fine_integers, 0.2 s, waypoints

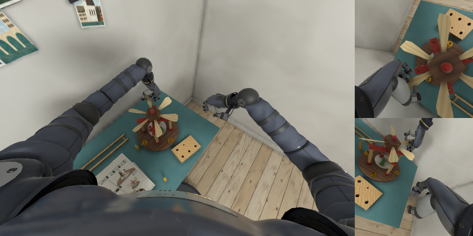R 520 -100 263, 5 -3 -100, 58 81 1, 30, tips 15 25 124, 24 69 125, 7 70 126, -9 40 65, -21 39 60. L 572 250 225, -30 48 -82, -48 67 57, 14, tips 17 -25 107, 17 -66 108, 6 -43 70, -10 -41 63, -22 -40 57. Base. Camera 118 11 819, 52 8 -85, 15 -99 0
52012,-10014,26286,9435,29362,-128,2974,1464,2452,12448,2354,6885,12522,668,6968,12567,-947,4046,6548,-2092,3926,5958,57199,25010,22487,8616,-27376,-8642,1419,1709,-2521,10683,1738,-6569,10774,641,-4312,7044,-997,-4057,6275,-2172,-3999,5657,0,0,0

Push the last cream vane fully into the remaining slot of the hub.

52031,-10030,26296,9435,29363,-129,2952,1476,2437,12451,2352,6889,12520,665,7001,12564,-949,4044,6551,-2069,3929,5970,57256,25041,22508,8609,-27379,-8637,1174,1693,-2661,10538,1725,-6378,10749,638,-4310,7066,-1002,-4057,6313,-2134,-3953,5696,0,11,0
